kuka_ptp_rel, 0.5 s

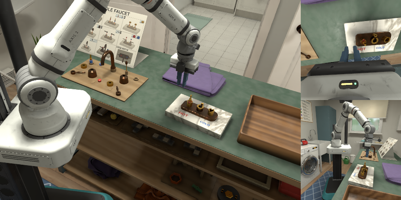R joints -33 35 96 0 48 -31, 539 306 142, 1 0 -100, 90 -44 1, 15. Torso joints 579. Base. Camera 461 -623 753, -5 79 -61, 99 10 6

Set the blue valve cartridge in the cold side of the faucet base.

PTP_REL {A1 -11.74, A2 -6.61, A3 7.04, A4 0.14, A5 -0.38, A6 10.71}
GRIP(17.8)
